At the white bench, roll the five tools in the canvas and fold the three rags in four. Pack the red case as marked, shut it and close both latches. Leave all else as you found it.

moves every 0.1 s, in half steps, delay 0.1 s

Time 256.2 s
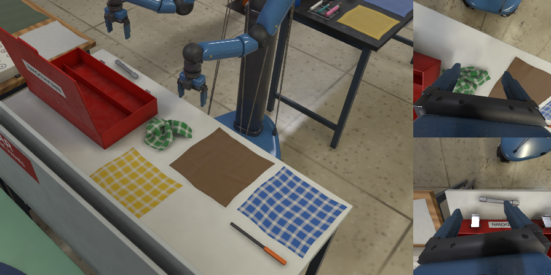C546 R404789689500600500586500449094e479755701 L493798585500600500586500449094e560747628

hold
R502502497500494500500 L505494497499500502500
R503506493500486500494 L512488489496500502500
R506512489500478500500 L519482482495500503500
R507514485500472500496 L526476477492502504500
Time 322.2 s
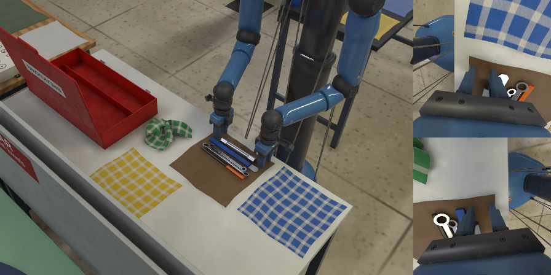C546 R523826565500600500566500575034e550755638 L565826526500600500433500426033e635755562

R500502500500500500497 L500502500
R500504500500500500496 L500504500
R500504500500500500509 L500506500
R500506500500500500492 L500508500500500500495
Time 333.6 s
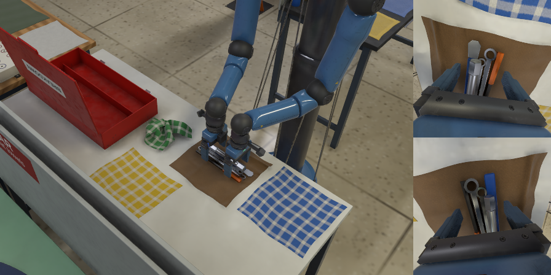C546 R515822536500600500567500575093e541753611 L537822516500600500433500426094e609753550

R500514503 L500514500
R500504500
hold
hold
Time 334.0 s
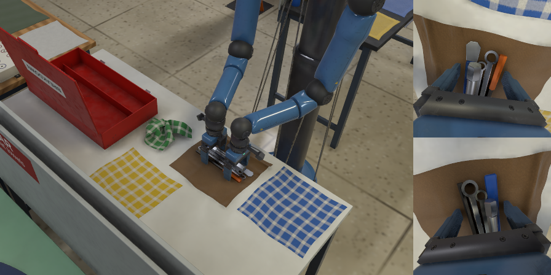C546 R515826536500600499567500575093e541753611 L537826516500600500433500426094e609753549

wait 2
L498500499
R498500499
hold
L500500500
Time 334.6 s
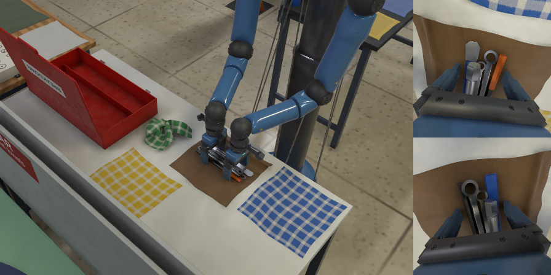C546 R515826536500600499567500575093e540753610 L537826516500600500433500426094e608753549

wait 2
R502498501500502500497 L503500502
R505498504500502500504 L503500505500500500495
R506500505 L505500507
R505500507 L505498507
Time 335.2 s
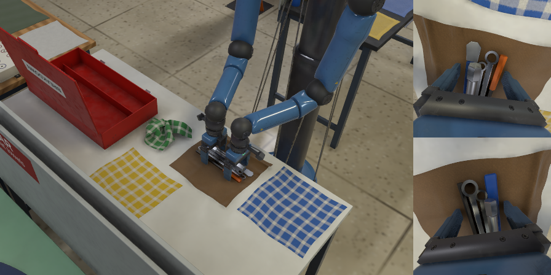C546 R516826536500600499567500574093e541753611 L537826516500600500433500426094e609753550

R503500505 L503498505
R505500504500500500496 L503498505500500500495
R505498504 L503500505
R505498507 L503500505500500500497
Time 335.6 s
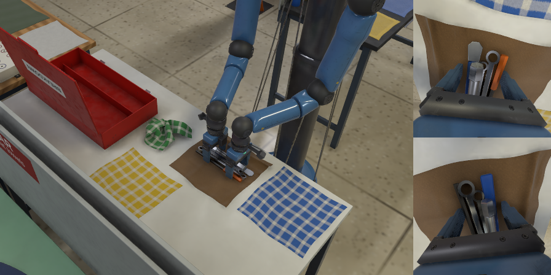C546 R517826537500600499567500574083e541753612 L538826517500600500433500426084e610753550

R505500507 L505500507
R506500505502500501495 L508500506501500498496
R505498504 L506498505
R505498504500500500495 L505498507500500500495
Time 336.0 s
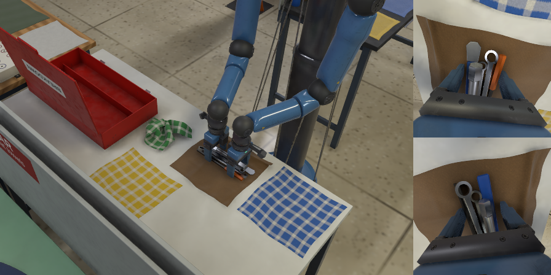C546 R518826538500600500567500574079e542753613 L539826519500600500433500426078e611753551

R505500507 L505500507
R505500507500500500495 L505500504500500500495
R505500507 L505500504
R506500505500500500495 L505498507500500500495
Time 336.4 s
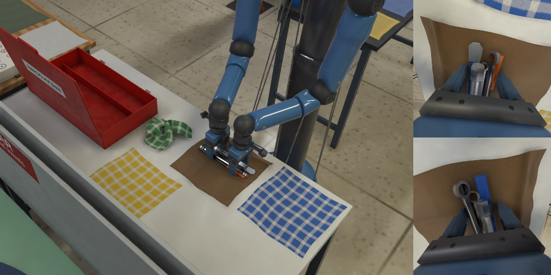C546 R519826539500600500567500574069e542753614 L540826520500600500433500426068e612754552

R506500505 L505498507
R505498504500500500495 L505500504500500500495
R502498504 L503500502
R502500501500500500497
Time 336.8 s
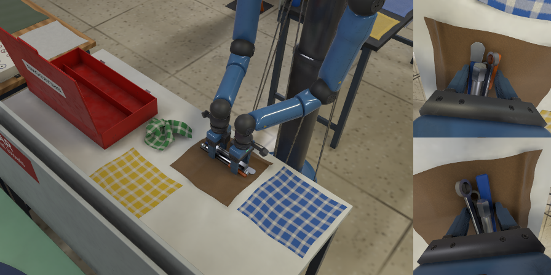C546 R520826540500600500567500574059e543754616 L541826521500600500433500426058e613754552

R500500500
hold
R500498500500500500497 L502500501500500500495
R502498501
